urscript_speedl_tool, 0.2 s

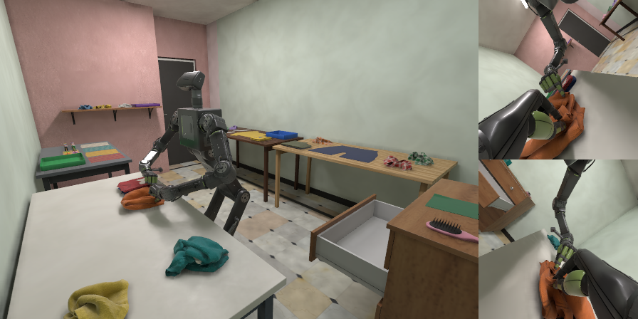R -525 544 1297, 16 79 -59, 62 -55 -56, 0, tips 11 44 125, 17 53 126, 7 44 66, -10 40 58, -22 41 52. L -474 555 1193, -52 79 33, 36 55 -75, 0, tips 15 -40 125, 16 -54 126, 6 -44 65, -9 -40 59, -21 -40 53. Base. Camera 1370, -1 27 96, 100 2 0

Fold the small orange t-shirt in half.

speedl(in_tool([-0.005, 0.002, -0.006, 0.03, 0.02, 0.00]), a=5) # right
rq_move(255) # right
set_thumb([0.000, 0.000, 0.000]) # right
set_index([0.000, 0.000, 0.000]) # right
set_middle([0.000, 0.000, 0.000]) # right
set_ring([0.000, 0.000, 0.000]) # right
set_little([-0.001, 0.003, -0.005]) # right
speedl(in_tool([-0.005, -0.005, -0.007, -0.02, 0.01, 0.00]), a=5) # left
rq_move(254) # left
set_thumb([0.000, 0.000, 0.000]) # left
set_index([0.000, 0.000, 0.000]) # left
set_middle([0.000, 0.000, -0.005]) # left
set_ring([0.000, -0.004, -0.006]) # left
set_little([-0.001, -0.003, -0.005]) # left
set_base([0.000, 0.000, 0.00])
